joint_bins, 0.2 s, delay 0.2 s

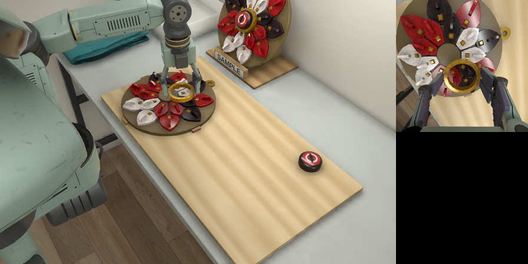R joints -77 105 82 106 73 93 -89, 663 177 96, 0 -1 -100, 86 -51 1, 75. Torso joints 590. Base. Camera 95 -487 787, 49 51 -71, 71 -70 -2

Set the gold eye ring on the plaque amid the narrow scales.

126 126 130 129 131 126 130 148 128 128 128 128
